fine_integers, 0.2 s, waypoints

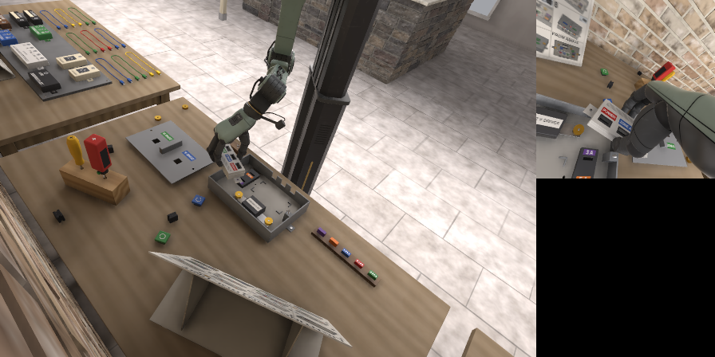R 230 316 141, 1 -1 -100, 90 44 1, 52, tips 20 20 149, 30 91 150, 8 91 150, -13 51 67. Base. Camera 245 1071 835, -14 -69 -71, -99 3 17
23040,31600,14141,16580,26501,48,5172,1978,1994,14864,3025,9086,14996,790,9066,14993,-1332,5119,6695,0,0,0

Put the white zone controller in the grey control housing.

17801,33045,14134,15252,27479,-23,3721,2269,5335,14034,2879,7362,14678,750,7466,14496,-1329,5123,6688,13,-1,1
